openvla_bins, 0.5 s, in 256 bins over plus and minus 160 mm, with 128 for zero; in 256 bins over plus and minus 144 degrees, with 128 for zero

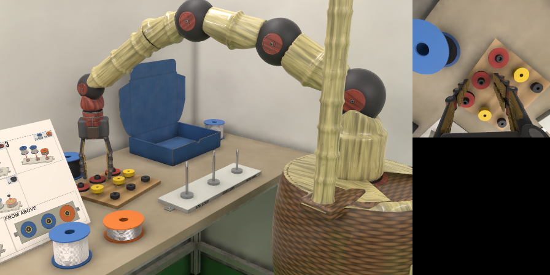R -352 111 1464, 0 96 29, 99 -4 16, 63. Base. Camera 596, 1 -95 -30

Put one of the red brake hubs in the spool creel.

128 132 130 128 128 128 75 128 128 128
